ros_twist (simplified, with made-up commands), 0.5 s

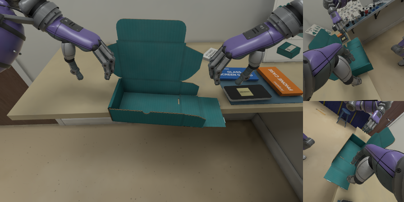R 515 -205 895, 1 0 -100, 9 100 0, 39, tips 15 20 124, 21 74 125, 4 74 125, -13 74 121. L 530 155 901, -9 -5 -100, -2 100 -4, 59, tips 15 -10 124, 21 -84 126, 4 -84 125, -12 -84 121. Base. Head 0 47. Camera 208 0 1143, 68 0 -73, 0 -100 0

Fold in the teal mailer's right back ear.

right_twist: {linear: {x: 0.000, y: 0.000, z: 0.000}, angular: {x: 0.00, y: 0.00, z: 0.00}}
right_gripper: {position: 0.039}
right_thumb: {thumb_x: 0.000, thumb_y: 0.000, thumb_z: 0.000}
right_index: {index_x: 0.000, index_y: 0.000, index_z: 0.000}
right_middle: {middle_x: 0.000, middle_y: 0.000, middle_z: 0.000}
right_ring: {ring_x: 0.000, ring_y: 0.000, ring_z: 0.000}
left_twist: {linear: {x: 0.020, y: -0.156, z: -0.035}, angular: {x: 0.08, y: -0.14, z: -0.17}}
left_gripper: {position: 0.059}
left_thumb: {thumb_x: 0.000, thumb_y: 0.000, thumb_z: 0.000}
left_index: {index_x: 0.000, index_y: 0.000, index_z: 0.000}
left_middle: {middle_x: 0.000, middle_y: 0.000, middle_z: 0.000}
left_ring: {ring_x: 0.000, ring_y: 0.000, ring_z: 0.000}
cmd_vel: {linear: {x: 0.000, y: 0.000}, angular: {z: 0.000}}
head: {pan: 0.00, tilt: 0.00}
